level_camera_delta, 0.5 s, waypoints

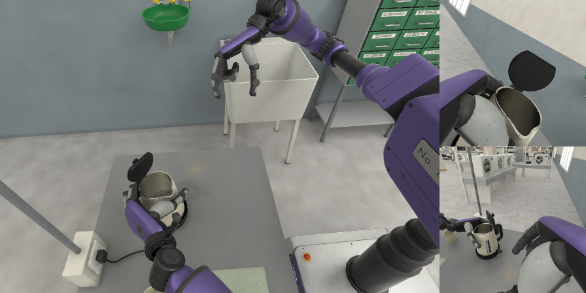R 51 553 803, 5 83 -55, -100 0 -8, 72, tips 27 14 218, 26 150 220, 11 76 130, -17 70 116, -37 69 104. L -235 789 517, 21 39 90, 97 3 -23, 151, tips 26 7 217, 37 -171 219, 7 -170 219, -22 -172 213, -48 -171 185. Camera 938, -1 73 68, 100 2 0

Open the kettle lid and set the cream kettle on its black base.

R500500500500500500501t500500500i500500500m500499499r500500500l500500500 L488485438500500500501t500500500i500499500m500500500r500500500l500500500
